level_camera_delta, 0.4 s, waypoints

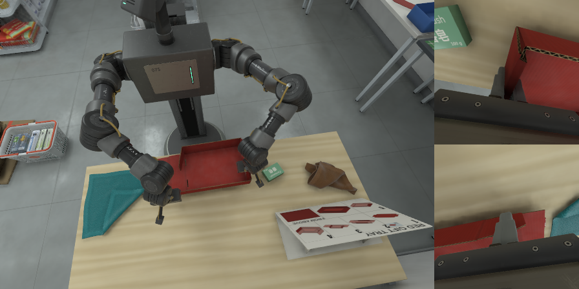R -216 888 189, -1 99 11, -99 0 -15, 0. L 119 922 346, -4 97 26, -99 0 -15, 9. Base. Camera 995, -2 89 45, 100 2 0

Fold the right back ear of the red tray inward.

R490520520500500500501 L500499500500500501495 B501500500
